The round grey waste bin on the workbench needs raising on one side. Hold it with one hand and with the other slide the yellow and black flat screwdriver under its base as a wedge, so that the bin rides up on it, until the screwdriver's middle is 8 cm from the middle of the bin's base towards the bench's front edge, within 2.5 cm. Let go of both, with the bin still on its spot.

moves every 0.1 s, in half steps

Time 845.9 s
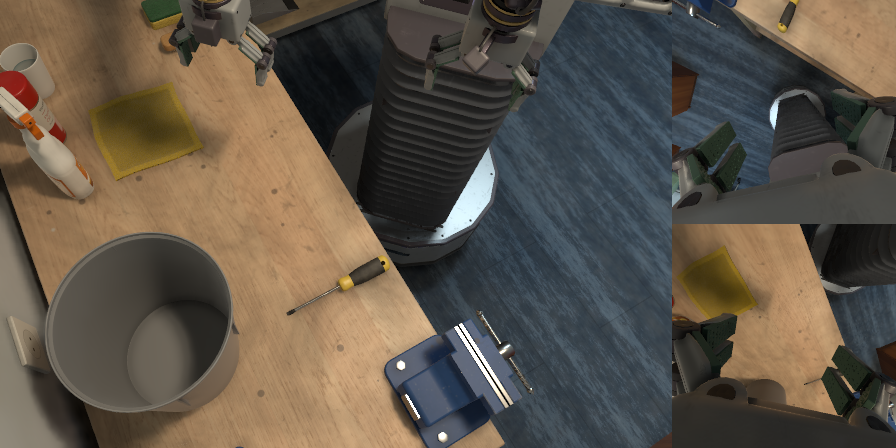C566 R468667398500600501596500472112e449613497 L560651377500600500404500528112e660610382

R502496501 L502498501
R503496497499504498500 L502500499498502501500
R503494489501510496493 L498506494497504503494
R502492477502518493500 L494514487495508505500
R503488464501528489494 L492524477491512507495
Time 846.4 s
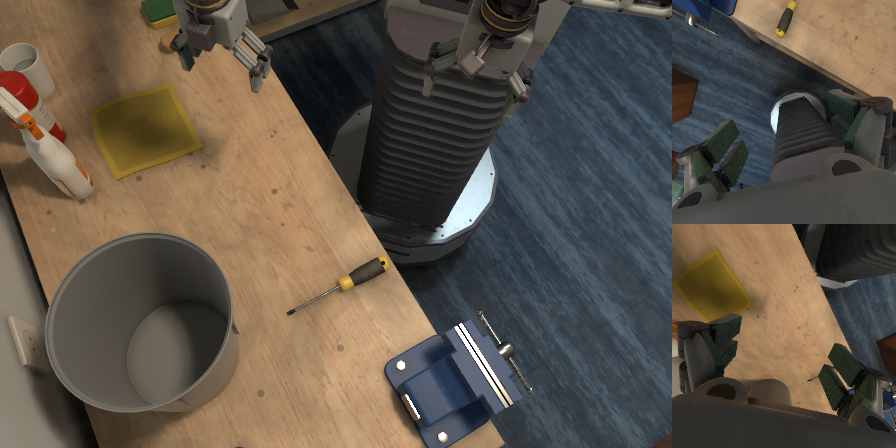C566 R468666394505600502593496462103e450611494 L559653375498600497405499532104e660611382

R504488455500534485500 L489528474490514509500
R502486454502536485495 L489528474490516509495
R502486456502534485500 L489526474490516509500
R502486456500534485494 L489526474488516510495
R502486456500534485500 L487528475488514510500
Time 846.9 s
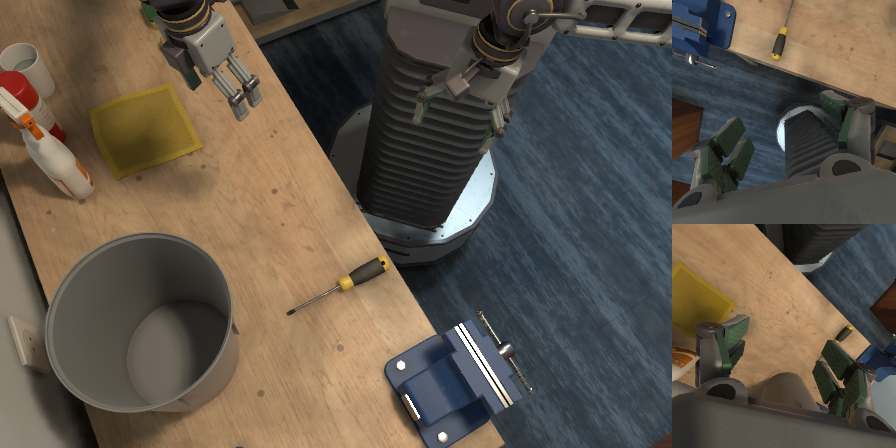C566 R468663381518598500574486435091e453607484 L555662367489599488411495545093e661616379

R502486456500536485495e499508459 L487528477488514510495e506514492
R502488454500536485500e495516460 L489528474490516509500e506516492
R500488456502536485495e497516459 L489526474490516509496e508520492
R502488456502534485500e494520462 L489528476490514509500e508522490
R502488456500534485495e490524463 L489528476488514510495e508522490
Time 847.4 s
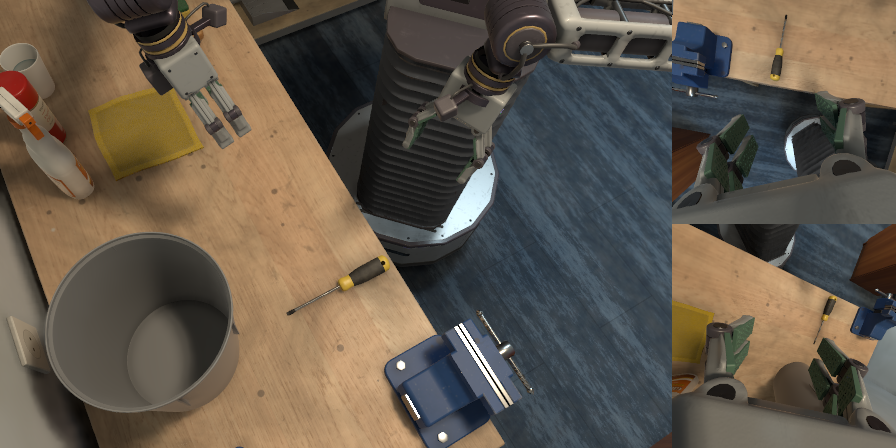C566 R468661368531595494547479414080e452610474 L551670360479596481419494558083e663620377

R503488458500534485500e495518468 L490528478488516510500e508522492
R503490460500536485494e495520468 L490528478491516511496e508522492
R503490460500536485500e496520470 L490530480491516511500
R501492460500536485497e496516472 L490530480488514510497
R501492458502534485500e500514469 L490532480488514510500
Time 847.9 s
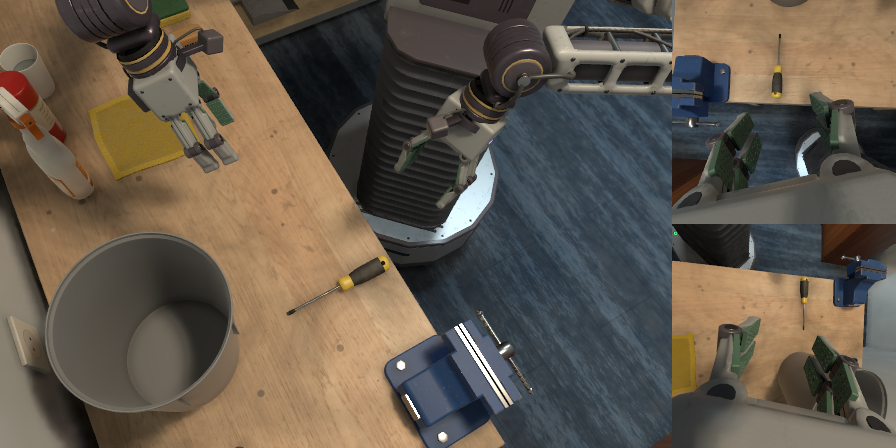C566 R468659357540590484513477404069e451615468 L547679354468592475428494569074e666626375

R502490454502534485500e499520467 L490536480490514509500
R503492449500536485500e501520465 L490544478492514508500
R502494448500536485496e505514465 L489546476491512507497
R502494448500536485500e509508466 L490546478491512507500
R501498450500534485500e506516467 L491550482492512508500
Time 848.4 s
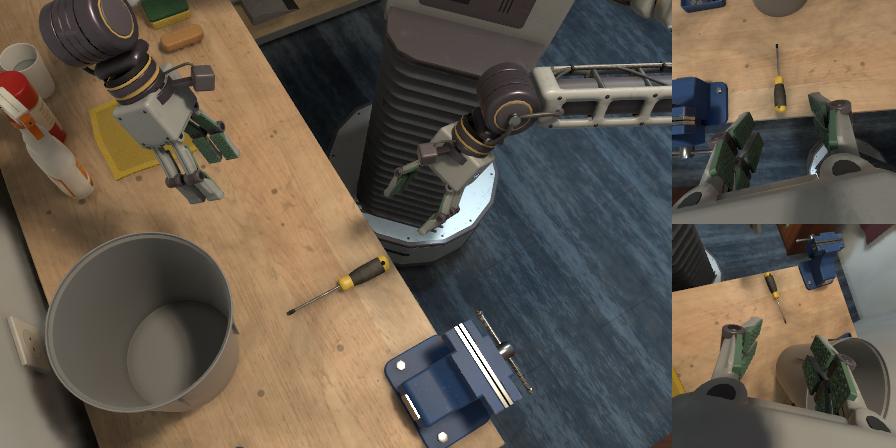C566 R467658343545585472479479404065e451618461 L544691347460587473438495578071e667632373

R502498454500534485500e502520468 L491550484492512508500
R500500454502536485497 L493550483492512508497
R502500454502536485500 L493552483491512507500
R502500454500534485500 L494552485491512507500
R502500454500536485500e507510473 L494552485492512508500
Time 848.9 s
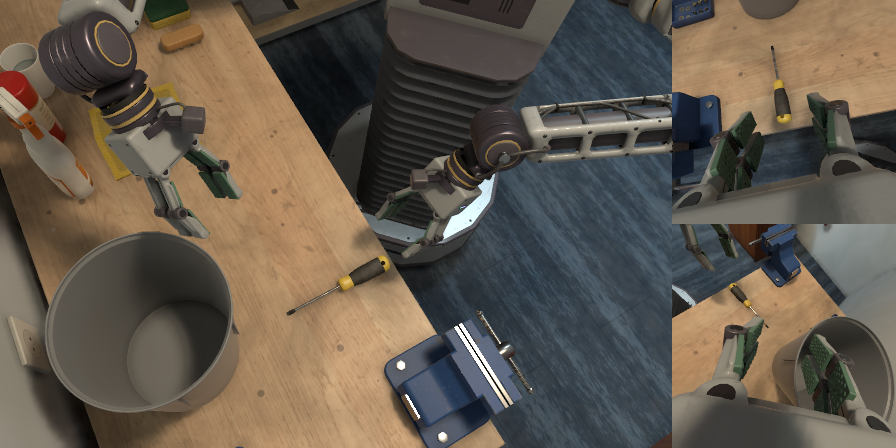C566 R467659329545579459447487416062e453621455 L541706342451583472447498585068e668641371

R500500454500536485500e503518474 L494552485492512508500
R503500464501528489500e506516476 L495540489491508507500
R502498477500520494497 L496528493493506504497
R503496489499512496500 L499512498497504503500
hold
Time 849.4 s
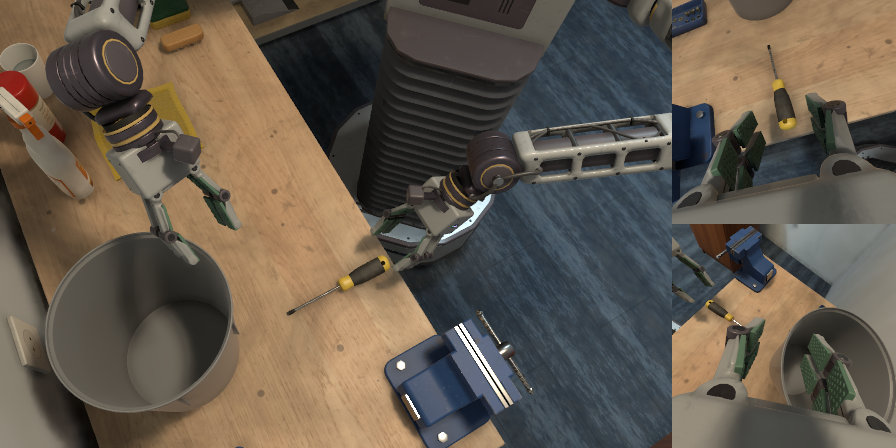C566 R467660322542577451431492428059e453623451 L540715339446579471453500588065e669647370

hold
hold
hold
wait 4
R505492505 L505494503
hold
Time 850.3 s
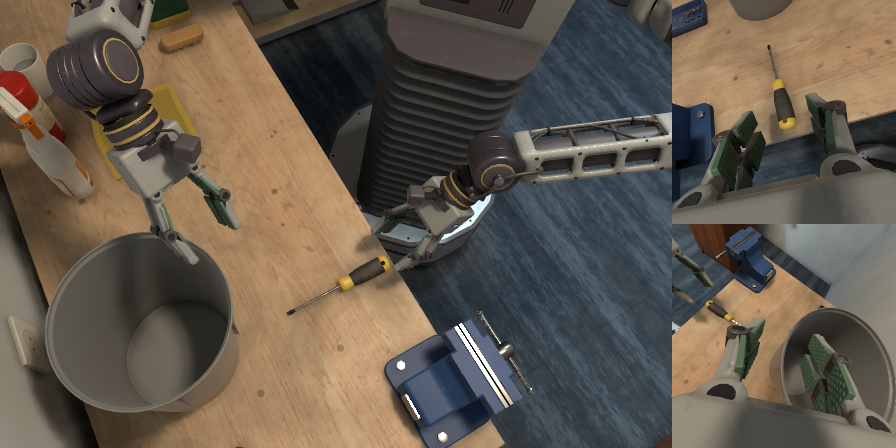C566 R467660322542576451431492428059e453623452 L540714340446579471453500588065e669647370

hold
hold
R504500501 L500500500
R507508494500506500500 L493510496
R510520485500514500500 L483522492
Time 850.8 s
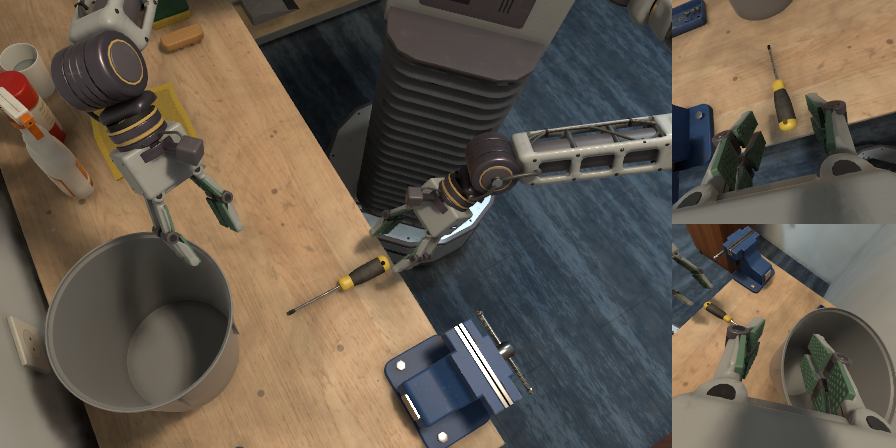C566 R468661321541576450428492431059e453623452 L539716339446579471453500588065e668648369

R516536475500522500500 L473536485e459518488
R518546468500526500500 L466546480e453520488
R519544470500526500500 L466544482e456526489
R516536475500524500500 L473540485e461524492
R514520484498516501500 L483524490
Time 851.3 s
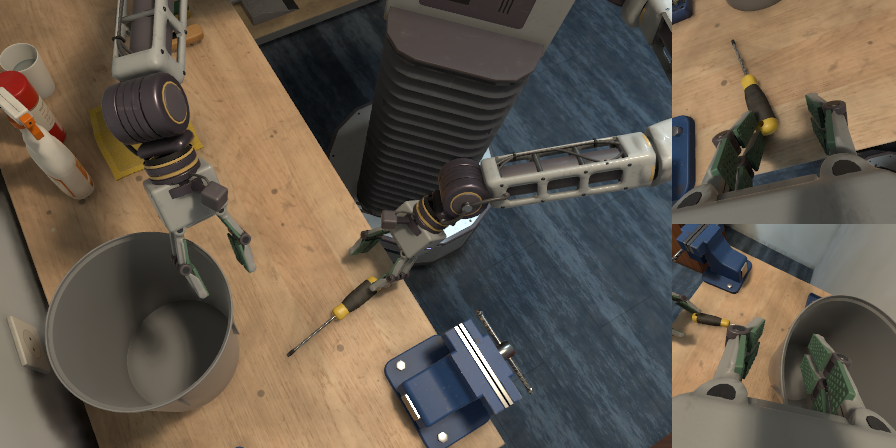C566 R471672313529577443415493448059e456621449 L530727334446579471453500588065e658653367

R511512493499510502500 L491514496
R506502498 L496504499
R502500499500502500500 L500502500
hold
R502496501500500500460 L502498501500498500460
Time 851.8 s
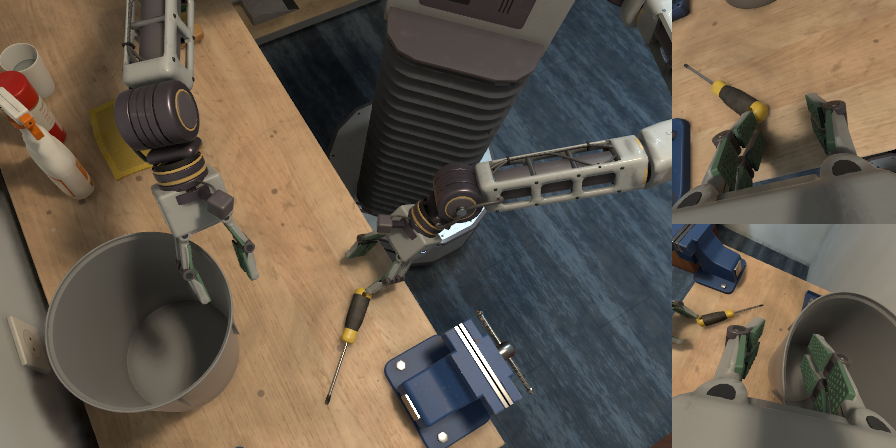C566 R472674312527576441414492450059e457621448 L529729333446579471453500588065e656654366

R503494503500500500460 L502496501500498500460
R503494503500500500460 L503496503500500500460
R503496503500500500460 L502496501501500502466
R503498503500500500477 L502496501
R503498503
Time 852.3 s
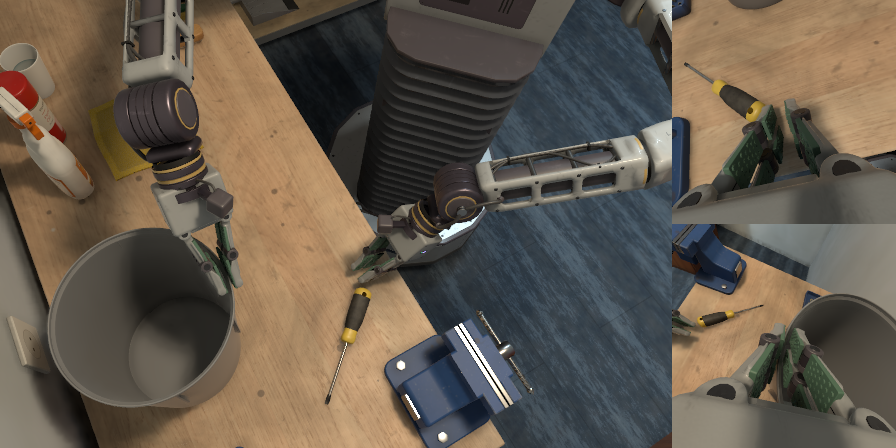C566 R472674312527576441414492450010e457620448 L529729333446579471452500588015e656654366

hold
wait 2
L512484507500500500503
L522468511500500500512
L528448511500496500500
L529438509500492500509
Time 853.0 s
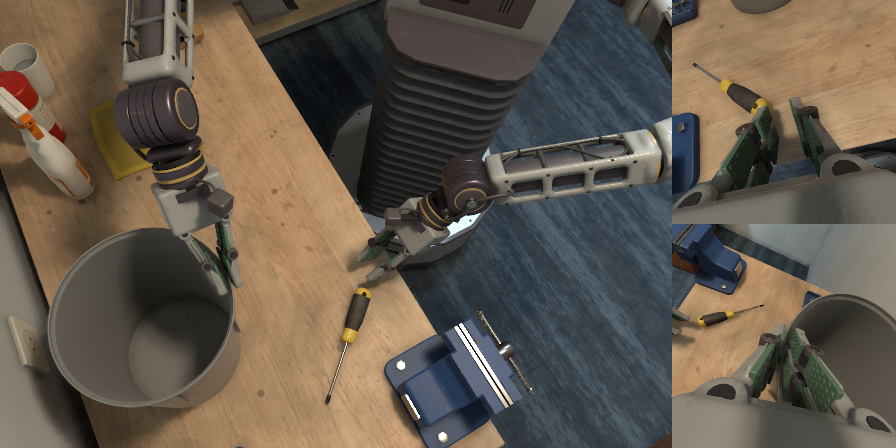C566 R472674312527576441414492450010e457620448 L533723335446579470451500587027e660652367

L517454502500480500500e503474503
L503474495500470500508
L493488491499466498500
L492490488499464498508
L489490484500464500500
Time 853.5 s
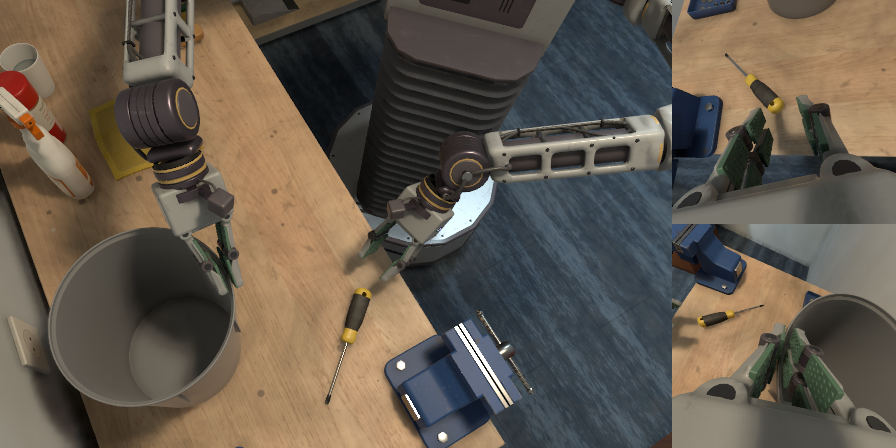C566 R472674313527576441414492450010e457620448 L534716333456579457430500572048e657647367

L487492483500464500508
L487492483500464500500e446494498
L487492483498464501509
L487492483498466501500
L488492485500468500503
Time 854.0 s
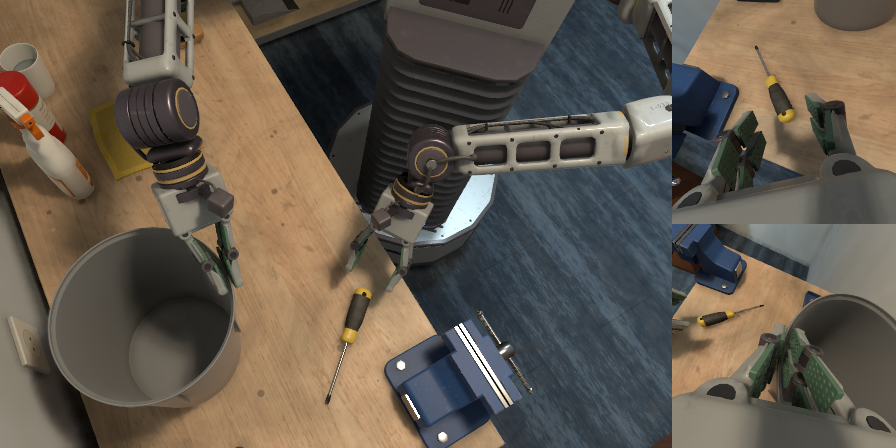C566 R472674313527576441414492450010e457620448 L529714328472579445411500545064e644646367

L490494488500474500500
L496496493500484500500
L501496496500492500500
hold
hold
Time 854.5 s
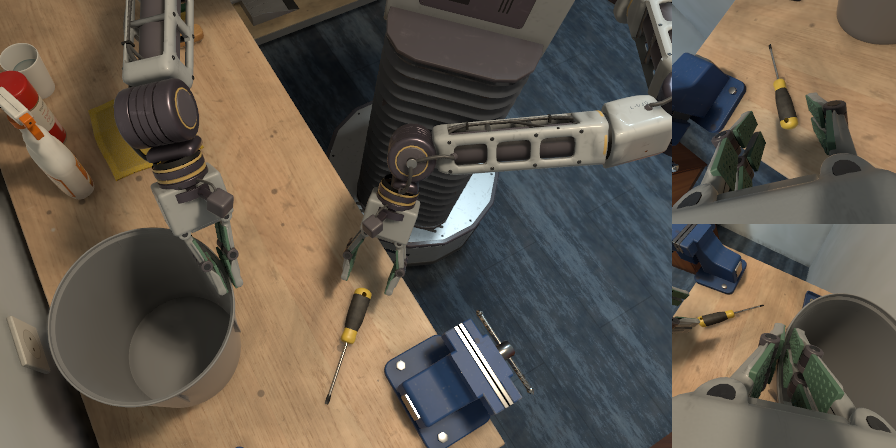C566 R472674313527576441414492450010e457620448 L528714326480579442405500533066e638647367

L498508492
L495522481
L493540467500498500500e471522500
L490548457
L491546459498498501500
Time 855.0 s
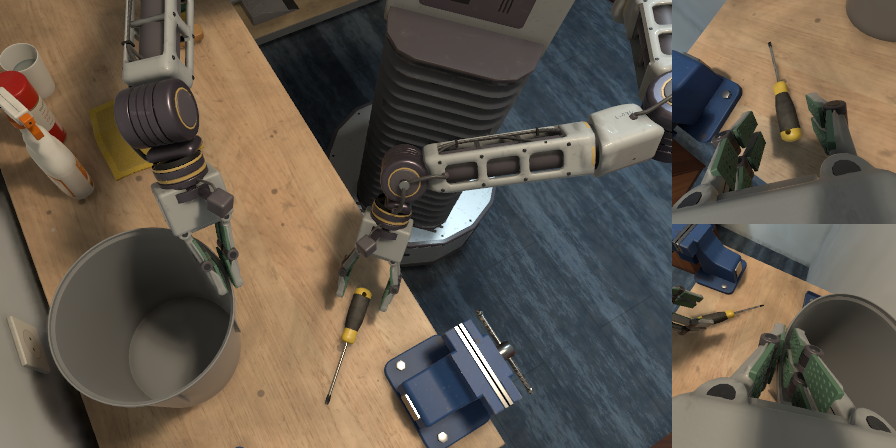C566 R472674312527576441414492450010e457620448 L526722319481579442405500532066e634650367

L493538467498498501500
L496526478
L499514488
L501504496
hold
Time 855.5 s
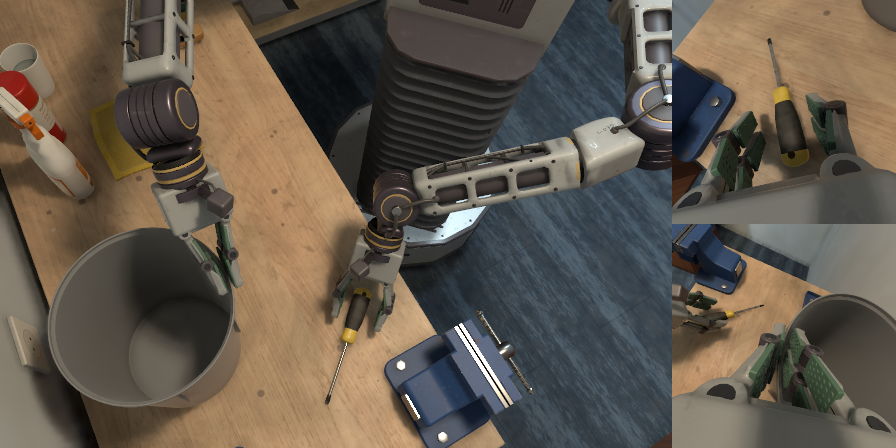C566 R472674312527576441414492450010e457620448 L524729313481579441405500531066e631655367

hold
L502496501500498500460
L502496501500498500460
L502496501500500500460
L502498501500500500460
L502498501500500500475
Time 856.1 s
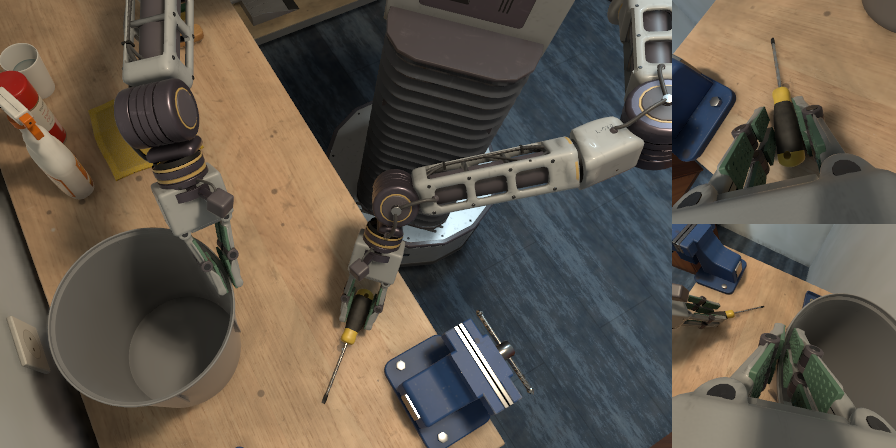C566 R472674312527576441414492450010e457620448 L524728314482579441405500530034e630655367

hold
hold
hold
L500484506
L495472514500502500500
L489468522500510500500
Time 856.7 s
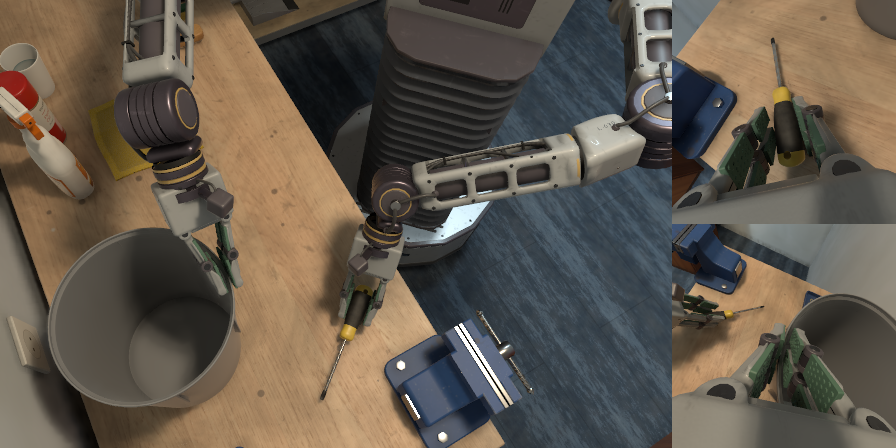C566 R472674312527576441414492450010e457620448 L523725315481579442405501531033e630654367

L488476530500520500500e508486500
L487484528500528500500
L490490524502532499500
L491496521502534499500
L490496524502534501500
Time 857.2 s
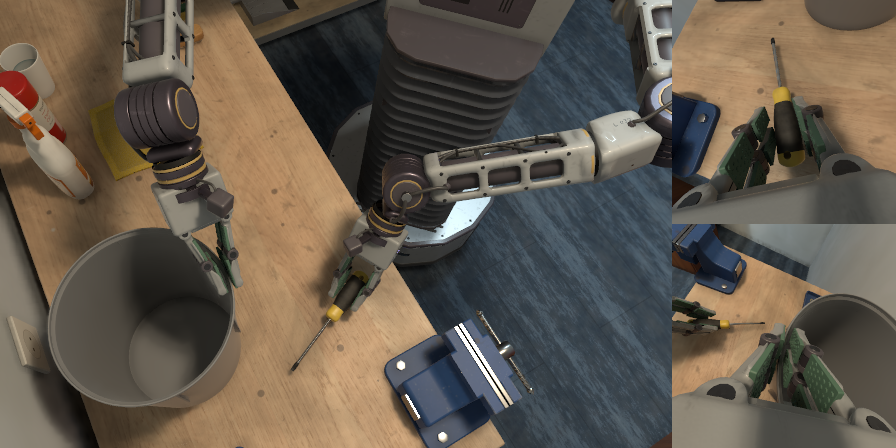C566 R472674312527576441414492450010e457620448 L520723322467580450417501556033e635652367

L490496524502534499500
L488496526502534499500e512502499
L490496525500534500500e512502499
L491496521500534500500e512506499
L491498519502534499500
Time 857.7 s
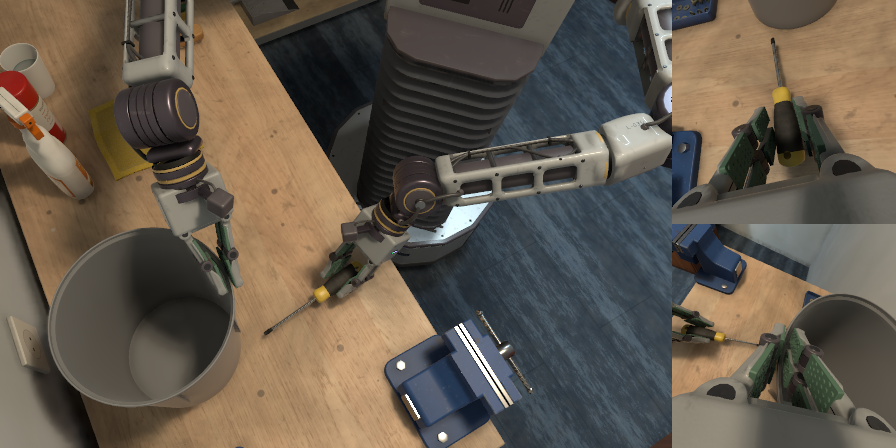C566 R472674312527576441414492450010e457620448 L516723328454581464439501579033e639653366

L490500517502532499500
L486506516500526500500
L482512517500516500500
L480514512500508500500
L488514501
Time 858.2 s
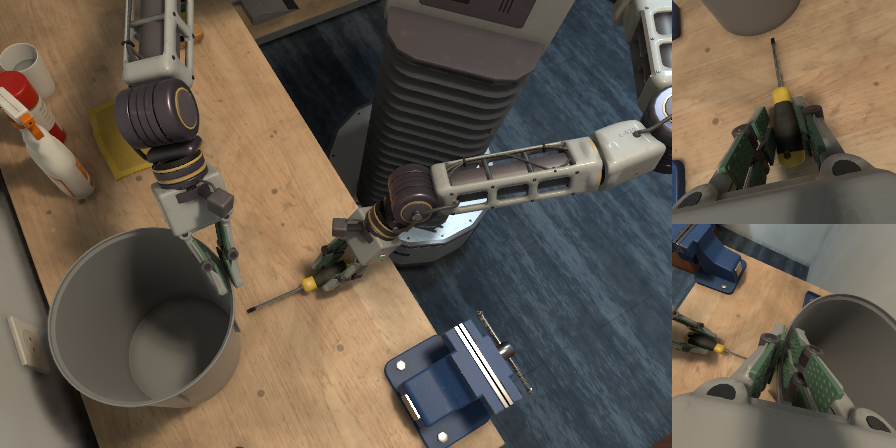C566 R472674312527576441414492450010e457620448 L511726331449581472453500588033e638656366

L495508497
hold
L502496501501500502500
L502496501
hold
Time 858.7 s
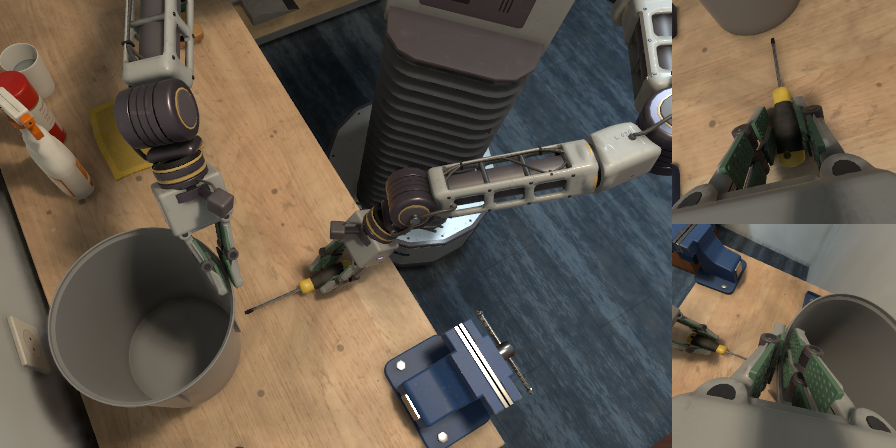C566 R472674312527576441414492450010e457620448 L511727330448581473453500588033e637658366

R502496499
R496492495501500498500 L502496501500492500500
R492486492505500495500 L502496499498486501500
R489482491504500493500 L495496497498488501500
R489482491504500493500 L488496495500496500500e474500503
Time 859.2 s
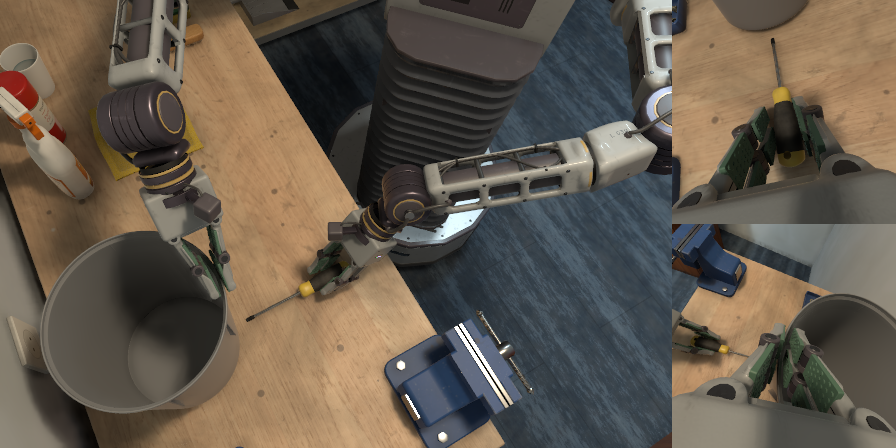C566 R470672310530577443413497450010e457622445 L510727329451581469447500585033e636657366

R494486493 L481496491
R499490496499500498500e502518483 L474496488
R500492500499500498500e498520486 L469496484
R501492502e499520488 L462494482
R501492502499500498500 L459496478
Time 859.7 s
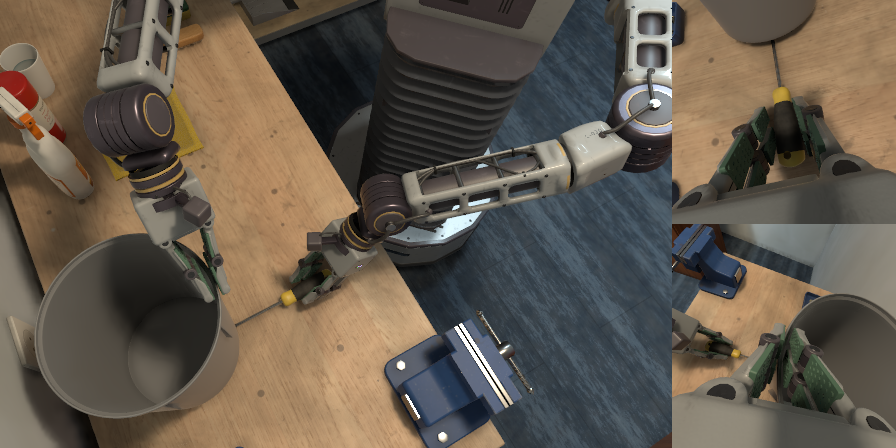C566 R468670309532577444413499450010e457625443 L501727325451582470447500585033e626658368

R500492500499500498500 L457496479
R500490500501500498500 L459496478
R500490500501500498500 L459496480
R498488499501500496500 L464498481
R495486497502500493500 L466496482
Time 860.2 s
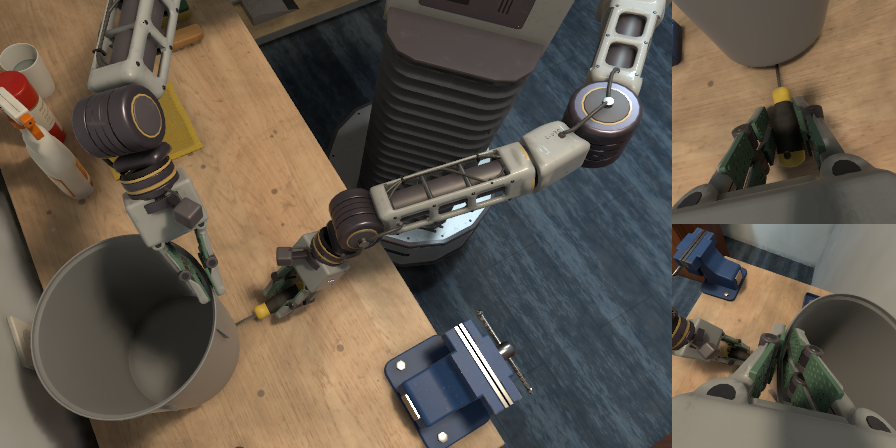C566 R467669308534577445413503450010e458626442 L490728319451582470447500585033e613663372

R493484498502500493500 L469496484497498503500
R493484498502500493500 L473498487
R495486497 L478496489497500503500
R498488501501500498500 L481496491
L483498492499500502500
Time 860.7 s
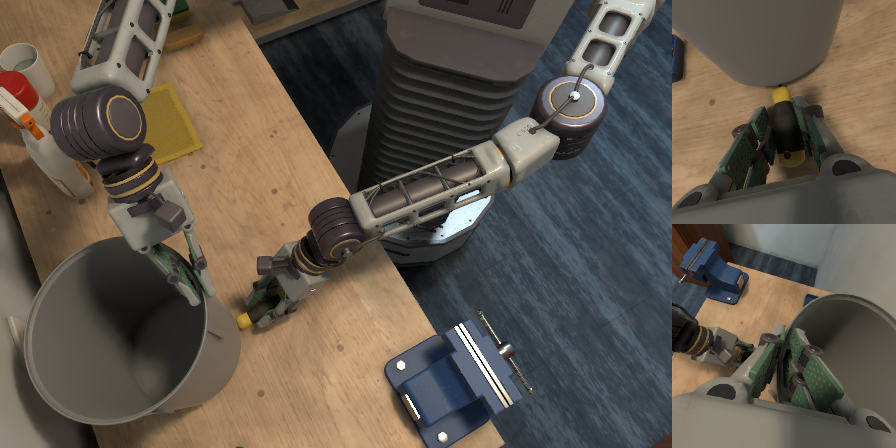C566 R465667307537576447414508450010e460627438 L482728315450580468447500585033e602667378

R503494503 L486498495499500502500
L491496496
R505498503498500501500 L495496497499500502500
R508500506499500502500 L500496500
R510502508497500503500 L502496501499500502500
